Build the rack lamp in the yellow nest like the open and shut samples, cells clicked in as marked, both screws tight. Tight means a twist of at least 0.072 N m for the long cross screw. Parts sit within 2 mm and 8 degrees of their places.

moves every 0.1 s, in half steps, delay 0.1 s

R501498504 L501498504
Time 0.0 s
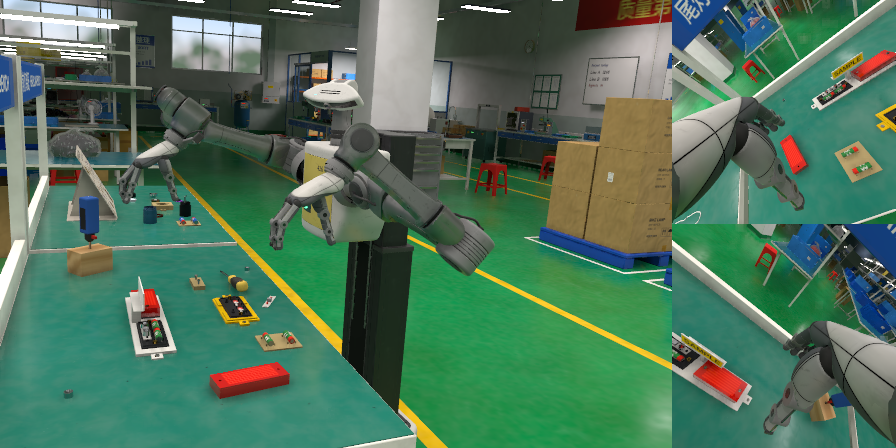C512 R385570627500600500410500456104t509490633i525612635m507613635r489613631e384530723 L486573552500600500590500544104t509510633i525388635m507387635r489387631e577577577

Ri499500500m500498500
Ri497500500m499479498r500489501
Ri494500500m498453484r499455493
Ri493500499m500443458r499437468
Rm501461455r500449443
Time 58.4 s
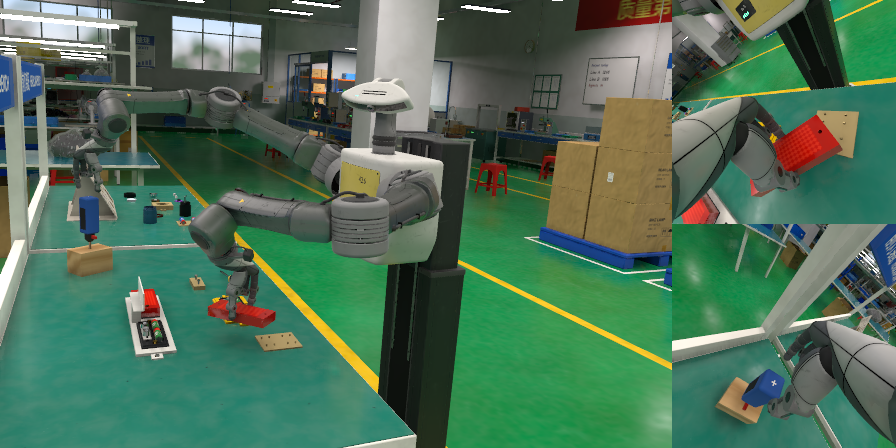C512 R321575681500600500416500555045t512509634i516593635m507547580r489543571e413514720 L452621575500600500458500409036t512487634i516419636m507452568r489453560e511554510

L474498627502564499500t501482498e369522593
L474498627501562502500t501482498e376514606
L475498625501562502500t500482498e383512621
L481510604500552500500t500482498e410518607
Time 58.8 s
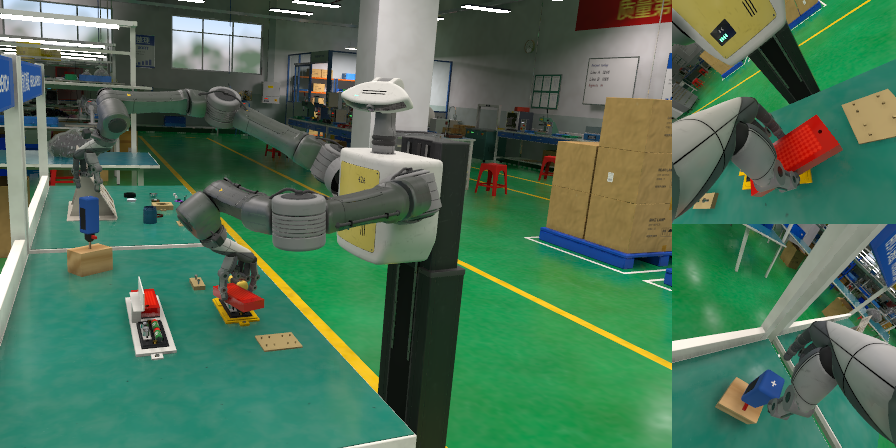C512 R321575681500600500416500555045t512509634i516593635m507547580r489543571e413513721 L446621602500600500421500438036t512487634i516419636m507452568r489453560e483557528

L489526565500534500500t500482498e444522576
L495532529501516502500t500482498
L501518508t500482498
Lt500482498
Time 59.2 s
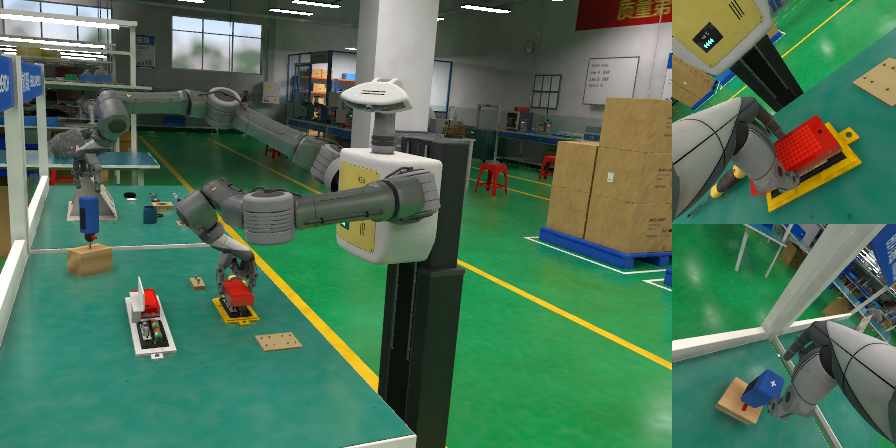C512 R321575682500600500416500555045t512509634i516593635m507547580r489543571e413514720 L443625617500600500408500462036t512487634i516419636m507452568r489453560e470561545

Lt500482498
Lt500482498
L502504499t500482498
L503516497t500482498
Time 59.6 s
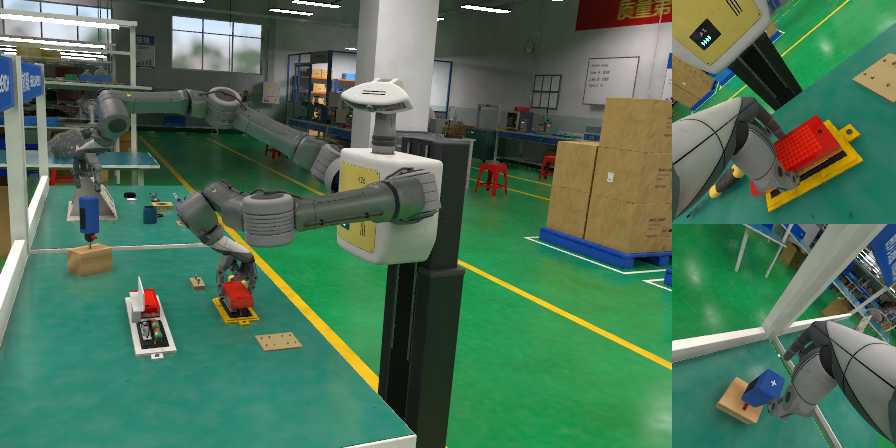C512 R321575681500600500416500555045t512509634i516593635m507547580r489543571e413514720 L443626618500600500408500462036t512487634i516419636m507452568r489453560e470561545

L503522497498500501500t500482498
L504520499t500482498
L503514501t500482498
L502512499t500482498
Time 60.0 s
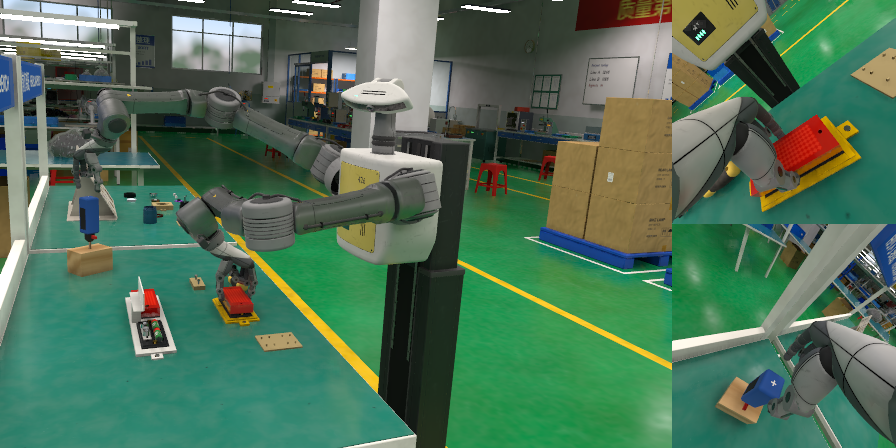C512 R321575681500600500416500555045t512509634i516593635m507547580r489543571e413514720 L443630617500600499408499462036t512487634i516419636m507452568r489453560e470564545

L502508499t500482498
L504504499t500482498
Lt500482498
Lt500482498
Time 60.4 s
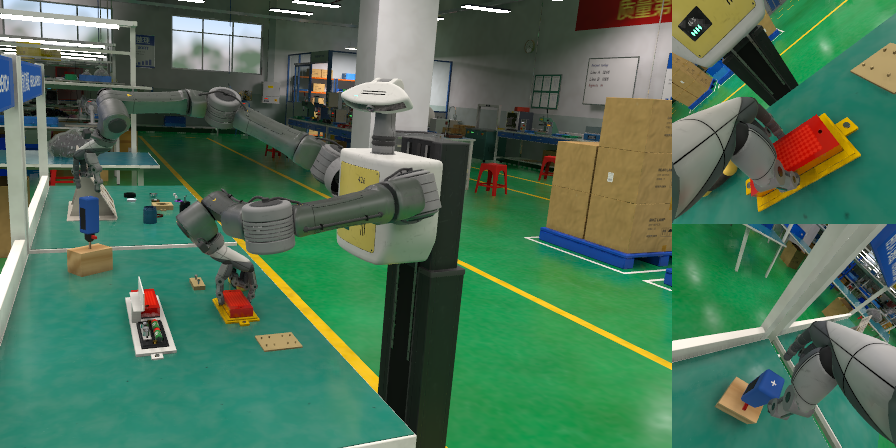C512 R321575681500600500416500555045t512509634i516593635m507547580r489543571e413514720 L443632618499600499408499462036t512487634i516419636m507452568r489453560e470565545

Lt500482498
Lt500490499i501510498
L502498499t500499500i500501500
Lt500501500i500499500
L502496499
Li500499500
Lt500501500
L504492499t499504500i500496500
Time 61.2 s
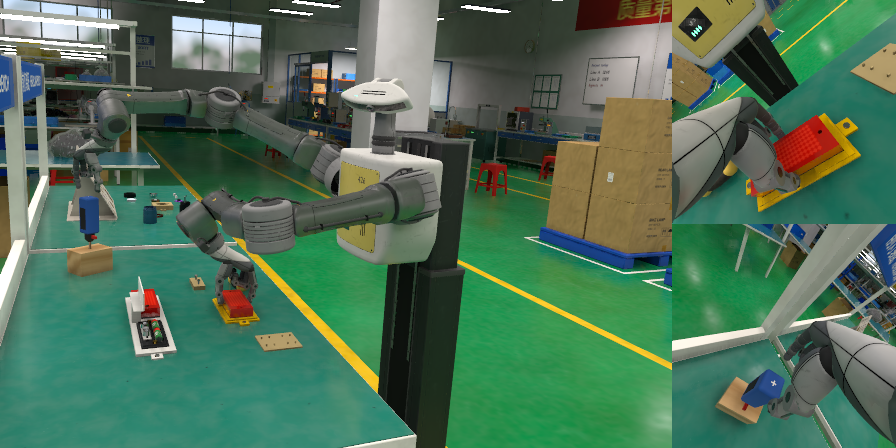C512 R321575681500600500416500555045t512509634i516593635m507547580r489543571e413514720 L443632618499600499408499462039t512489634i516416636m507452568r489453560e470565545

L504480499t499507500i500489500m500501505r500502505
L502476499m500502508r500503507
L502484499t500502500m500502508r500503507
Lt500499500m500500507r500501506
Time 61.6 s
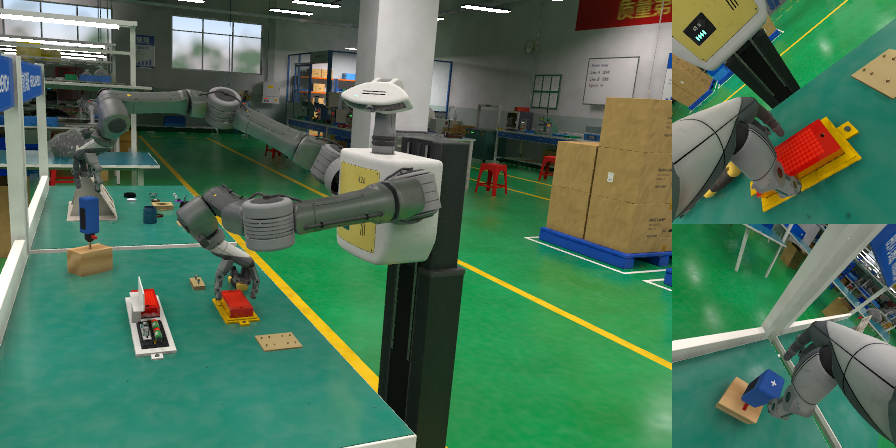C512 R321575681500600500416500555045t512509634i516593635m507547580r489543571e413514720 L443628618499600499408499462050t511496634i516406636m507454574r489456566e470564545

Lt500498500
Lt500497500
Lr500500501
Lm500500501
L504500499
hold
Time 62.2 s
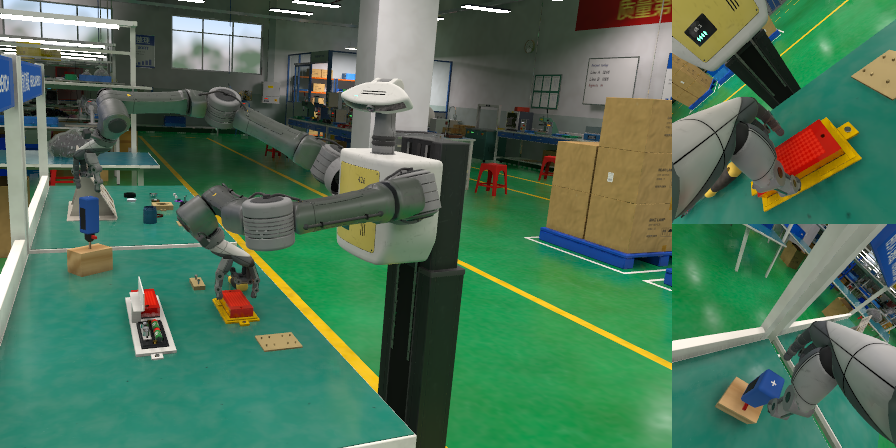C512 R321575681500600500416500555045t512509634i516593635m507547580r489543571e413514720 L443628617499600499408499462047t511493634i516405636m507453580r489456571e470563545

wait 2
Li500499500
Lt499504500i502495500m499499510
Lt498510500i505489500m498490532
Lt498514499i506486500m499460549
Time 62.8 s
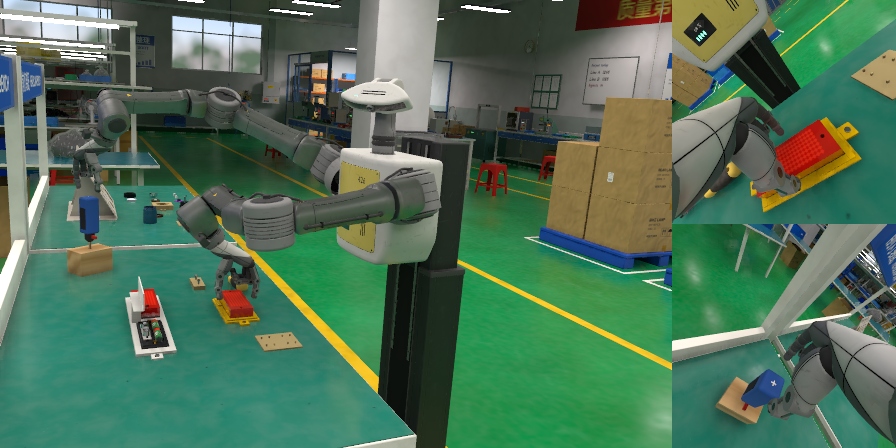C512 R321575681500600500416500555045t512509634i516593635m507547580r489543571e413514720 L443628617499600499408499462049t511494634i517404636m507453583r489456571e470563545

Lt498513499i506492500m500445541
Li505494499m502449519
Lm502474502
Lm501488499
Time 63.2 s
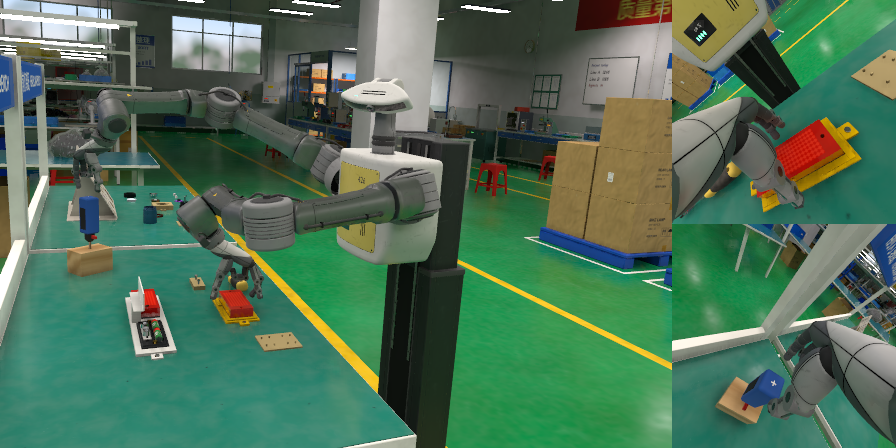C512 R321575681500600500416500555045t512509634i516593635m507547580r489543571e413514720 L443628617499600499408499462099t509510633i524390636m506400636r489456571e470563545

Lm500495500
L499486504500496500500
L489464517500488500500
L471454539502474499500t501494501i500504501m500504500e486476520
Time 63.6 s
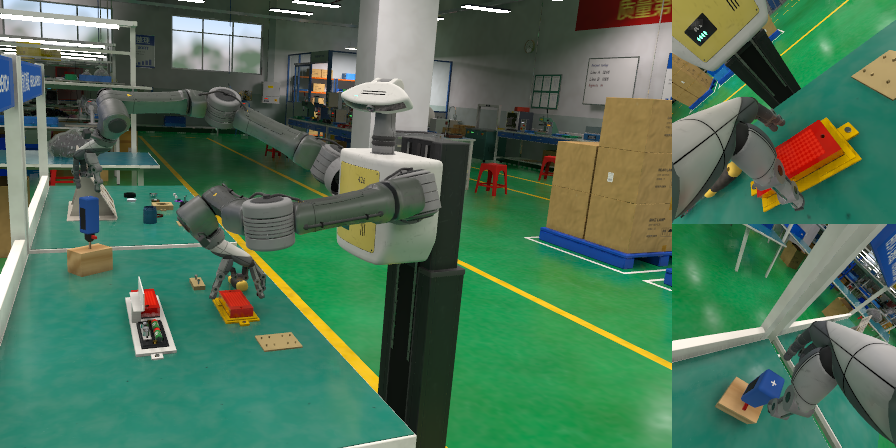C512 R321575681500600500416500555045t512509634i516593635m507547580r489543571e413514720 L443628618500600499408499461104t509510633i526387635m507388635r489456571e470563545

L448470571503454501500t501491501i500507501m500508500e474486541
L429488594503438503500t502489500i500509500m500510500e469500553
L424500604506434504500t502490500i500510500m500511500e471510557
L424498604506432506500t502490500i500510500m500511500e473502556
